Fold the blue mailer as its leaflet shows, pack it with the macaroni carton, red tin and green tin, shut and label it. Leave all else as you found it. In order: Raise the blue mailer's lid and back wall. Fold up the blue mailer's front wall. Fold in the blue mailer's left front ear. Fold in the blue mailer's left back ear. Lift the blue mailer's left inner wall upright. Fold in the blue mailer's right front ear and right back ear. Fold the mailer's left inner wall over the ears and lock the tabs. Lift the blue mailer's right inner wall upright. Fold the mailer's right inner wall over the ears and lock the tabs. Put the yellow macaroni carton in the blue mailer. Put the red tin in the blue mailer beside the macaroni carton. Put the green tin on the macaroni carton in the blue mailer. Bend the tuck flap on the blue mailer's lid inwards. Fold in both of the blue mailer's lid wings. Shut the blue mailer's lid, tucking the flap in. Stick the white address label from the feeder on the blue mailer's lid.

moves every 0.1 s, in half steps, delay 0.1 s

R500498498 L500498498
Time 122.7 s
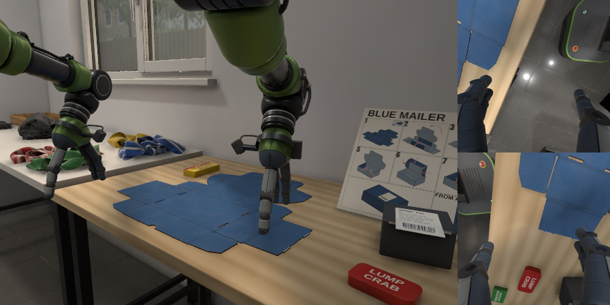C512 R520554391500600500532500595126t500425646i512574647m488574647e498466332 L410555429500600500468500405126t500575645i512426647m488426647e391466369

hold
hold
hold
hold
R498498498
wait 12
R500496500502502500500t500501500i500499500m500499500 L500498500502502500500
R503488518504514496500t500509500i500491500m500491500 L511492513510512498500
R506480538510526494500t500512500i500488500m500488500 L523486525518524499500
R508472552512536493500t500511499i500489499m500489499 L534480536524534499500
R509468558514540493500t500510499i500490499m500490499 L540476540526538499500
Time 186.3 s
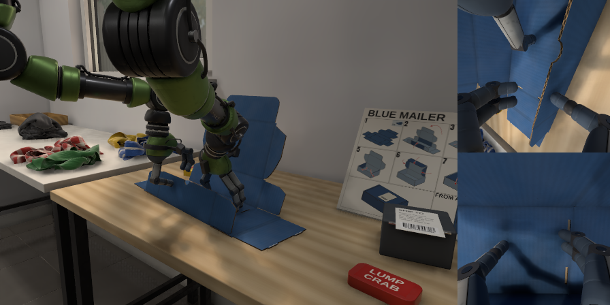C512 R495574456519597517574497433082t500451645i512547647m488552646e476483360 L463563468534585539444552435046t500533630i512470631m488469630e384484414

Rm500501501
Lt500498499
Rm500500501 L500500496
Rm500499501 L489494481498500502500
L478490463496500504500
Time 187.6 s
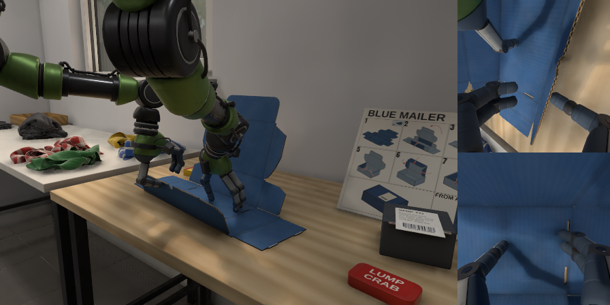C512 R496574456519597517574497433082t500450646i512547647m488551646e476483360 L458561459532588537442548434045t500532629i512470631m488469630e377484410

Rm500493501
R499522486 L500500498
R499522474498496500500t500508501m500493502 L501500488500498500500
R500522464498492500500m500492502 L501500476500496500500
R500524452498490500500t500508501 L502500466500492500500
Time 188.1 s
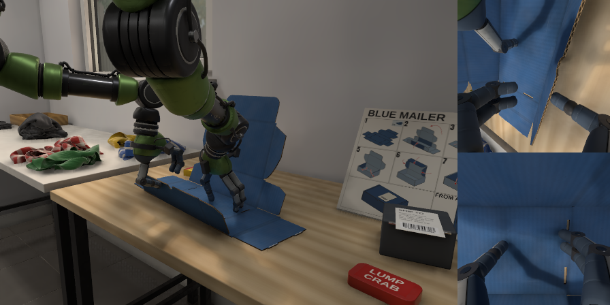C512 R496574455519597517574497433082t500450645i512547647m488550646e475483360 L458561458532588537443548434045t500532629i512470631m488469630e376484410

R498524446498490500500 L502500462500492500500
R497526444496490502500 L502498462500492500500
R497526442496490502500m500500501 L502498464500492500500
R497526442496488502500t500505500m500503501 L502500464500492500500
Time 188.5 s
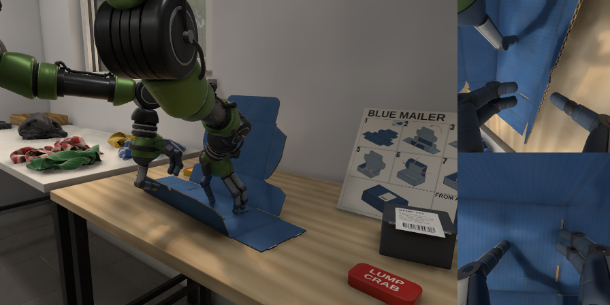C512 R496574451519597518578496438075t500453646i512547647m488541647e474483355 L458561453530588538445548431045t500532629i512470631m488469630e374483410

R497526444498490502500t500504500m500506501 L502500464500492500500
R496526460496492502500m500509501 L502500462500492500500
R497526476t500502501m500511501 L502500464498492500500
Rt500501501m500514501 L501500474
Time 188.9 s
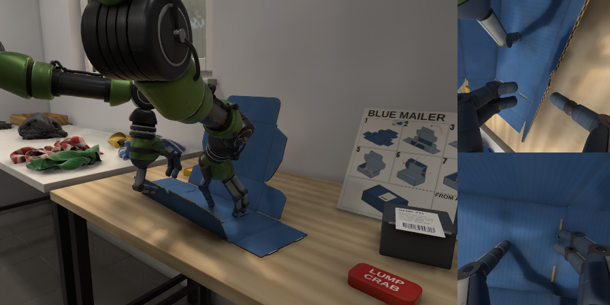C512 R496574445518597519581497442071t500454645i512547647m488538646e473484351 L458561447528588540449548429045t500532629i512470631m488469630e372483411

Rt500500501m500515501
Rt500499501m500517501
Rt500498501m500519501
Rt500497500m500520500
Rt500496500m500522500
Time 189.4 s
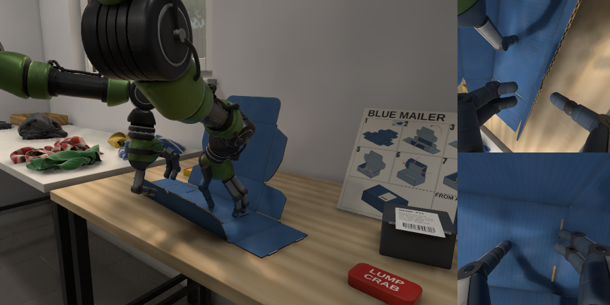C512 R496574445517597519582497442071t500455646i512547647m488539646e473484351 L458561444527588539451548427045t500532629i512470631m488469630e371483411

Rt500495500m500524500
Rt500494500m500526499
Rt500493500m500527499 L504500498
Rt500492500m500529498
Rt500491500m500531498
Rt500490500m500533497
Rt500490500m500534497
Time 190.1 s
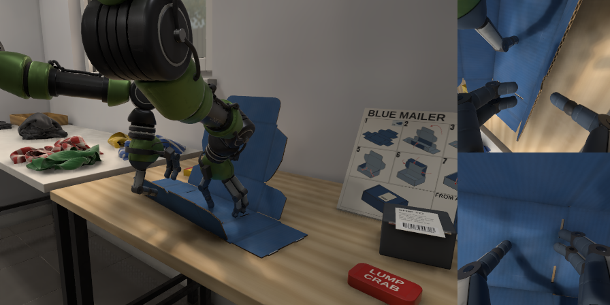C512 R496574445517597519582497442072t500455645i512547647m488539646e473484351 L458561444527588539451548427045t500532629i512470631m488469630e372483411

Rm500536496
Rt500491500m500537496
R499526484m500538495 L491506518500506500500
R499526488m500539494 L472520553498518502500
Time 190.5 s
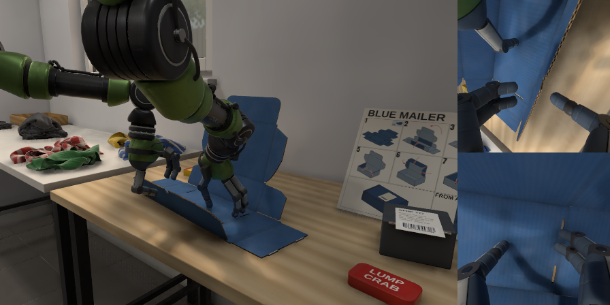C512 R496574445517597518582497443076t500451646i512547647m488540646e473484351 L458561444527588539451548427045t500532629i512470631m488469630e372483411

R496526492498500500500m500538494 L450532586496530504500
R496526494m500538493 L439540605496536506500
R498526494t500495500m500538493 L433540605496530506500
R500526492 L430538595496520506500
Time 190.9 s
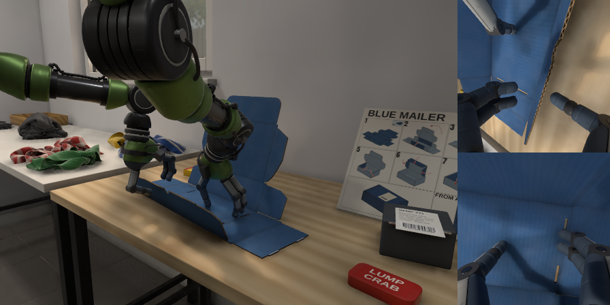C512 R495574446517597518582497443080t500450646i512547647m488545646e473484352 L452565455531589533441546434045t500532629i512470631m488469630e373483408

L428536587496512506500
L430532581498508506500
L456526578498512508500
L499518574498522508500
